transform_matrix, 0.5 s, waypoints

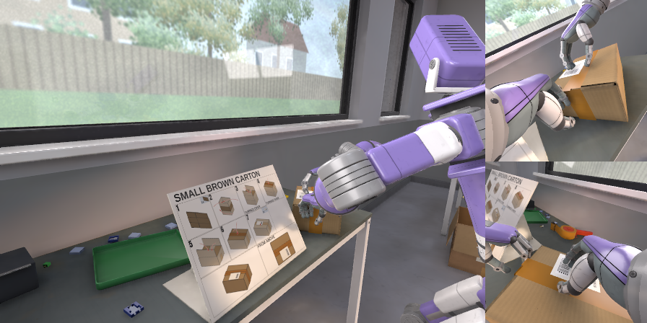R 486 -27 123, -4 39 -92, 91 40 13, 40, tips 13 21 124, 21 76 125, 4 77 125, -13 76 122. L 436 93 74, 20 -27 -94, -84 45 -31, 26, tips 15 -26 125, 21 -66 125, 4 -67 125, -13 -68 121. Base. Camera 81 956 477, 60 -77 -22, -78 -62 2
right matrix: -0.415 0.909 -0.038 0.486 0.833 0.396 0.385 -0.027 0.366 0.128 -0.922 0.123; gripper: 0.040; thumb: 0.013 0.021 0.124; index: 0.021 0.076 0.125; middle: 0.004 0.077 0.125; ring: -0.013 0.076 0.122
left matrix: -0.511 -0.836 0.199 0.436 -0.849 0.454 -0.270 0.093 0.136 -0.307 -0.942 0.074; gripper: 0.026; thumb: 0.015 -0.026 0.125; index: 0.021 -0.066 0.125; middle: 0.004 -0.067 0.125; ring: -0.013 -0.068 0.121
base: 0.000 0.000 0.000

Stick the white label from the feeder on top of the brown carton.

right matrix: -0.412 0.910 -0.038 0.471 0.833 0.393 0.390 0.006 0.370 0.129 -0.920 0.134; gripper: 0.049; thumb: 0.018 0.012 0.126; ring: -0.013 0.077 0.121
left matrix: -0.512 -0.836 0.197 0.432 -0.848 0.456 -0.270 0.102 0.136 -0.305 -0.942 0.092; gripper: 0.027; index: 0.021 -0.068 0.126
